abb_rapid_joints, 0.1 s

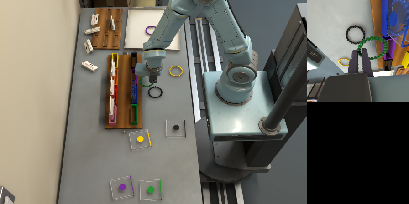R joints 15 24 13 135 -21 27 -81, 411 -25 86, 0 0 -100, 100 -9 0, 8. Torso joints 494. Base. Camera 442 833 1281, -2 -53 -85, -100 3 0
MoveAbsJ [15.0,23.5,13.1,134.7,-20.5,26.5,-81.5], vmax, fine, tool0;
g_MoveTo 8.4;
Set_torso [493.5];
Set_base [0.0,0.0,0.0];

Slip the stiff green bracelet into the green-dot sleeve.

MoveAbsJ [6.1,22.8,13.2,136.0,-20.3,25.9,-73.3], vmax, fine, tool0;
g_MoveTo 0.0;
